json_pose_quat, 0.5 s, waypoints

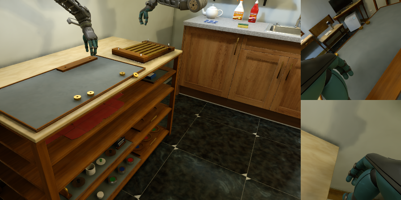R 364 -292 974, 0 0 -100, 100 0 0, 26, tips 15 27 124, 24 67 125, 6 67 125, -10 40 66. L 155 305 897, -1 2 -100, 100 -8 -1, 65, tips 15 -7 124, 23 -86 126, 6 -86 125, -10 -40 66. Base. Camera -983 887 1295, 62 -60 -50, -67 -74 5
{"right": {"position": [0.364, -0.292, 0.974], "rotation": [0.000, 0.707, 0.707, 0.002], "gripper": 0.026, "thumb": [0.015, 0.027, 0.124], "index": [0.024, 0.067, 0.125], "middle": [0.006, 0.067, 0.125], "ring": [-0.010, 0.040, 0.066]}, "left": {"position": [0.155, 0.305, 0.897], "rotation": [0.010, -0.734, -0.680, -0.001], "gripper": 0.065, "thumb": [0.015, -0.007, 0.124], "index": [0.023, -0.086, 0.126], "middle": [0.006, -0.086, 0.125], "ring": [-0.010, -0.040, 0.066]}, "base": [0.000, 0.000, 0.000]}

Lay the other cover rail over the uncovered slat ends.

{"right": {"rotation": [0.000, 0.707, 0.707, 0.001], "index": [0.024, 0.067, 0.126], "middle": [0.006, 0.067, 0.126]}, "left": {"position": [0.170, 0.375, 0.872], "rotation": [0.005, -0.595, -0.803, 0.001], "gripper": 0.064, "index": [0.024, -0.087, 0.126], "middle": [0.006, -0.087, 0.126], "ring": [-0.010, -0.040, 0.065]}}
